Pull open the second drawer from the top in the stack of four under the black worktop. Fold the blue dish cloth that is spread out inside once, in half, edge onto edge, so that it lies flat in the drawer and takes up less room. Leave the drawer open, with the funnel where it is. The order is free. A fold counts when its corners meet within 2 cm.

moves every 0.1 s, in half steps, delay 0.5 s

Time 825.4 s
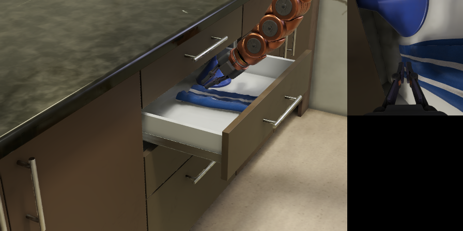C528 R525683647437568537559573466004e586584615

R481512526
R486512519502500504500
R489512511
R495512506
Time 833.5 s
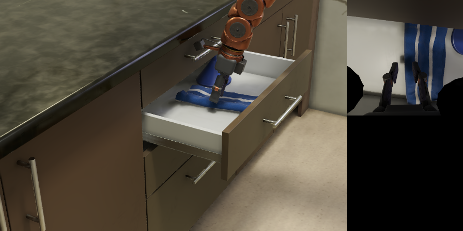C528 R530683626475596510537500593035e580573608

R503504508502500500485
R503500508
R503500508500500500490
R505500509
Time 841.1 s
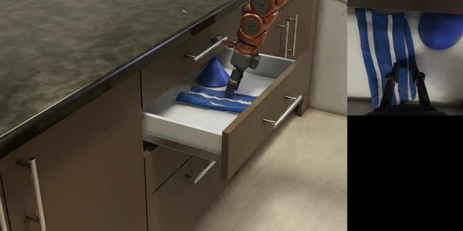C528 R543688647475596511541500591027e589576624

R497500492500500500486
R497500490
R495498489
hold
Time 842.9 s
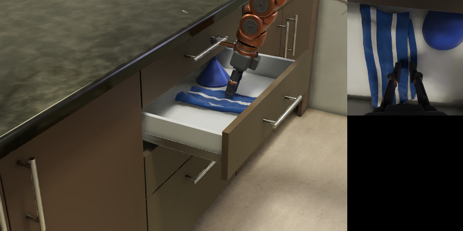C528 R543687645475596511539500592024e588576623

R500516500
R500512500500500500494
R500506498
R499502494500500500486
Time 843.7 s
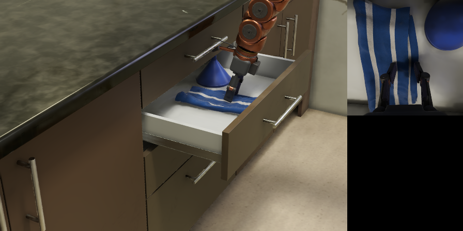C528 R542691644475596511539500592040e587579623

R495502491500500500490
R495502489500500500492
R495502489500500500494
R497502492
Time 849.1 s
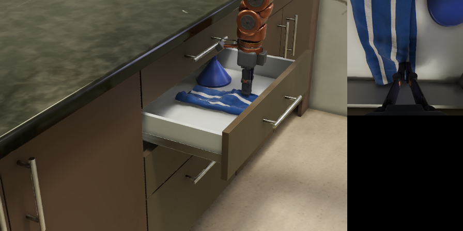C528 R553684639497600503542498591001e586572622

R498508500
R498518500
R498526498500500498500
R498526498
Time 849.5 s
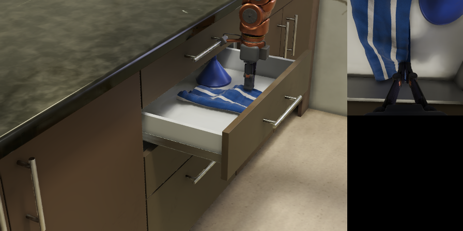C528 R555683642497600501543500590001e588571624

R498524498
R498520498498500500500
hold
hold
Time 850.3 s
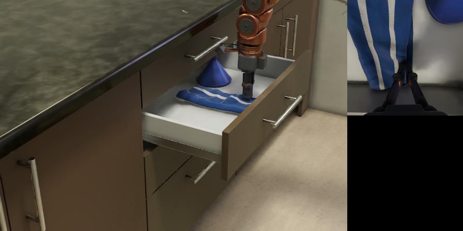C528 R554690641498600501543500590001e585578623

R502500502500500500510
R503500506500500500516
R503498506
R504494504
R502482502
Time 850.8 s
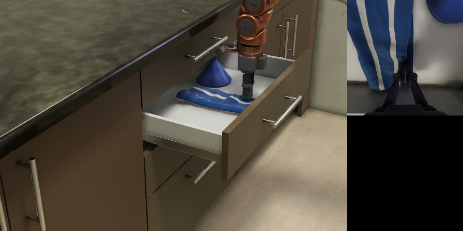C528 R554690641498600501543500590001e585578623

R498472502502500502500
R482466498505502509500
R466468494508504517497
R450478495513506526500
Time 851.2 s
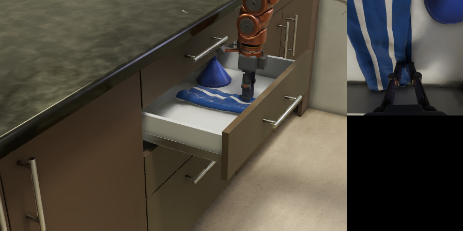C528 R554690642498600501543500590018e586578624

R445490492517506530496
R443494490517506532500
R445492492515506530500e499502476
R456494493511506525500e496508479
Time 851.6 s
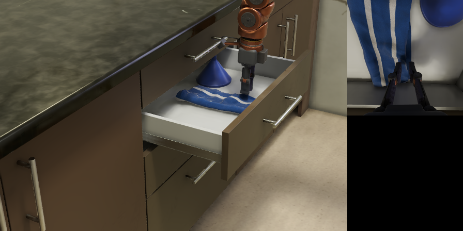C528 R552684642494600503544500590017e587573624

R465496492508504521500e500510484
R473496493506502517500
R482498496
hold
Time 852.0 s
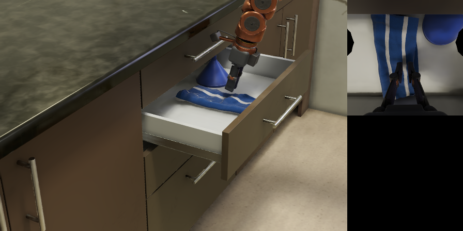C528 R541682640474595515548499588012e587571619

hold
R500498502
hold
hold
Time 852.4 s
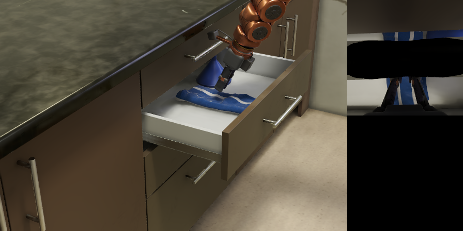C528 R534681639463590521550500586012e587572615

R493506505502500502497
R487514511502500502496
R482524516
R480528518500500502500
R483528512
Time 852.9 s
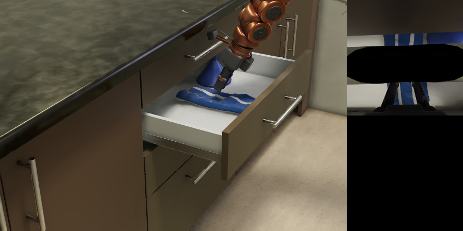C528 R533681639462590522550500586012e587573615

R487524509
R489518507
R491516505
R492510495
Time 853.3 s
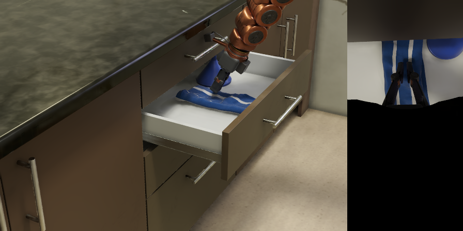C528 R530685642462590523551500586007e584576616

R493504489
R494500485
R495500487
R497500492
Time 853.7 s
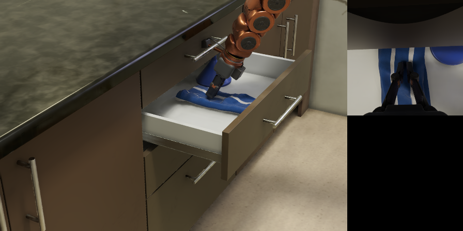C528 R527690643461589523550500586007e581582617

hold
hold
hold
R502502500
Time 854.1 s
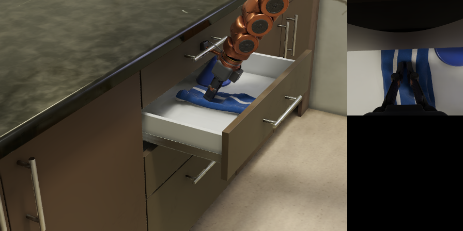C528 R526691641461589522550500586007e581583615

R500504498
R499502494
R497502490
R495502485
R494502485
hold
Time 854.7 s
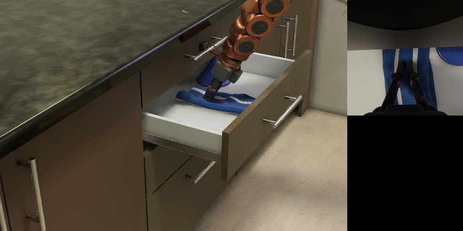C528 R526691641461589522550500586007e580583614

hold
hold
hold
R506486497
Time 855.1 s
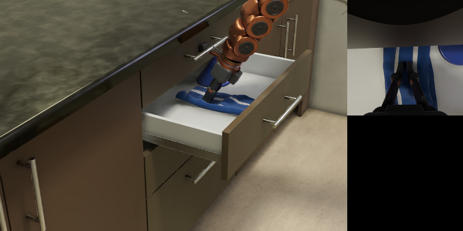C528 R525691639461589522550500586007e580584613

R515468494500500500506
R525450489500500498500
R540442486497500494527
R562436484494500485500
R582436486490500479540
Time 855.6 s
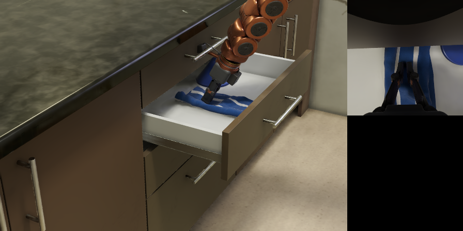C528 R524691638461589523550500586007e579584612

R588430485486500476534
R588430483484500476540
R580432484486500476536
R568436485488500479535
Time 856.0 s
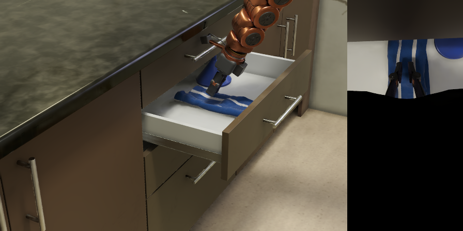C528 R531680635463591521550500586020e585569613

R552454487490500483500
R535468494493500487500
R518486498497500492500
R506494499
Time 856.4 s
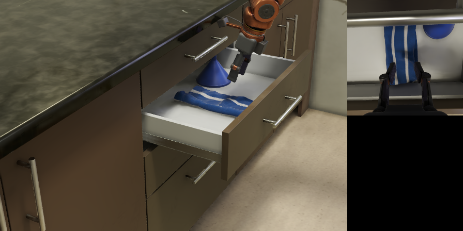C528 R547668633475596514550500586050e593556617

hold
hold
hold
hold
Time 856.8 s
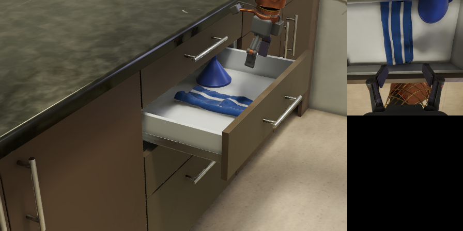C528 R558657630486599508550501587085e601546620

hold
hold
hold
hold
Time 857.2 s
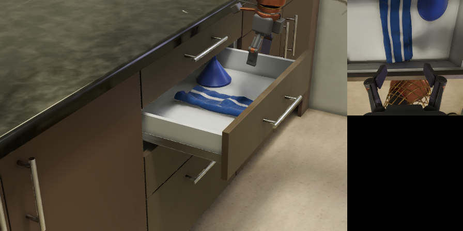C528 R559657630488599507550500587085e601545620

hold
hold
hold
hold
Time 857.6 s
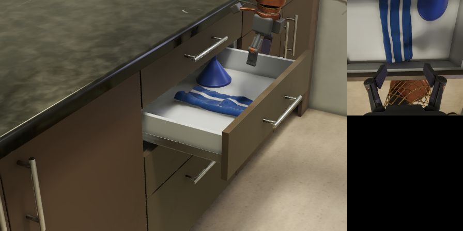C528 R559657630488599507550500587085e601545620

hold
hold
hold
hold
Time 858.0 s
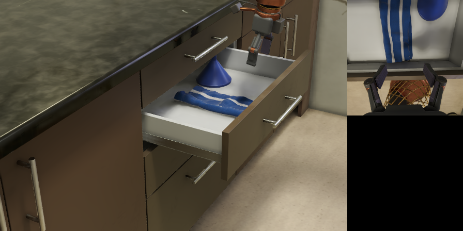C528 R559657630488599507550500587085e601545620

done
